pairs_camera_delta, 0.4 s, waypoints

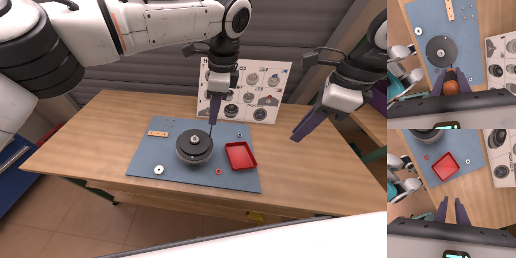R 311 15 385, 0 66 75, 61 -59 52, 22. L 67 -40 437, 0 65 76, 21 -74 64, 29. Base. Head -8 49. Camera 510, 0 -66 -75

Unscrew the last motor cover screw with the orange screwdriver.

R: position x=+0 y=+0 z=+0 | L: position x=+0 y=-2 z=-3 rotation rx=+0.0 ry=+12.4 rz=+14.3 grip=-29 | base forward=+0 left=+0 turn_left=+0.0
